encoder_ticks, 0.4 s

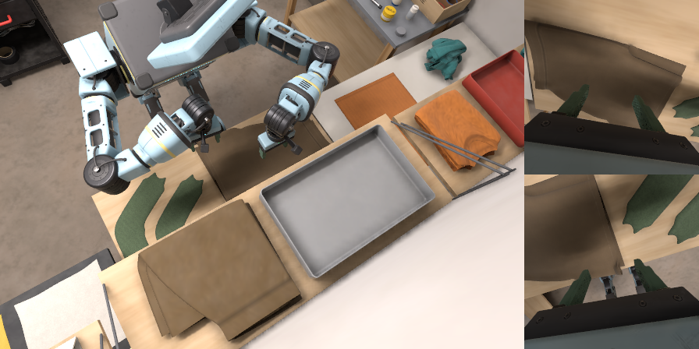R joints 122 24 -74 123 95 -102 107, 381 -57 914, 4 3 -100, -14 -99 -4, 78. L joints 128 30 -82 98 93 -102 67, 521 133 923, 2 6 -100, -2 -100 -6, 78. Torso joints 315. Base. Camera 858 -264 1988, -24 27 -93, 54 84 10
3431,2325,1202,3452,3126,890,3268,78,3502,2389,1114,3168,3109,885,2814,78,315,0,0,2048

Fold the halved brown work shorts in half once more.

3387,2350,1181,3525,3096,940,3246,60,3495,2224,1066,3019,3089,915,2837,59,315,0,0,2048
